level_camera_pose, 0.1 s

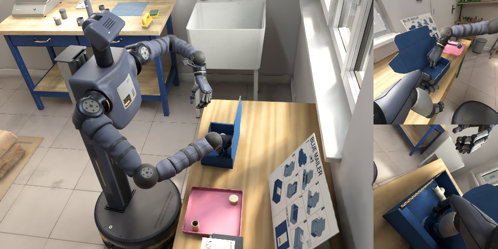R 71 1158 1113, 28 96 0, 9 -3 100, 9, tips 15 35 124, 23 60 125, 6 60 125, -10 43 56, -22 41 51. L -45 1021 1326, -44 85 -27, -65 -9 76, 32, tips 15 -23 124, 21 -70 125, 4 -71 126, -12 -71 122, -27 -73 109. Base. Camera 1961, -6 65 75, 100 9 0
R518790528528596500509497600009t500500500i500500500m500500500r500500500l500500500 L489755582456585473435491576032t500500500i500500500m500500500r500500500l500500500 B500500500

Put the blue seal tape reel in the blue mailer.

Rt500499500i500501500m500501500l501500501 Ll500501500
